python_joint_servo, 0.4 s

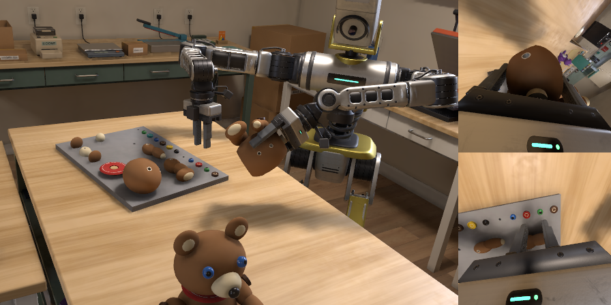R joints 102 76 -96 105 -83 90 -122, 409 -366 100, 4 8 -100, 48 87 9, 29. L joints 103 6 -103 82 -100 34 147, 529 -169 155, 42 -64 -64, 67 -25 70, 98. Torso joints 357. Base. Camera 1607 17 625, -89 -22 -40, -28 96 8
right.servo_j([1.773, 1.326, -1.683, 1.835, -1.447, 1.563, -2.129])
right.gripper.move(0.029)
left.servo_j([1.797, 0.101, -1.801, 1.434, -1.737, 0.589, 2.560])
left.gripper.move(0.098)
torso.move(0.357)
base.move(0.000, 0.000, 0.000)

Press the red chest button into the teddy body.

right.servo_j([1.716, 1.331, -1.724, 1.874, -1.543, 1.547, -2.043])
left.servo_j([1.819, 0.118, -1.860, 1.467, -1.787, 0.485, 2.065])
left.gripper.move(0.088)
torso.move(0.358)
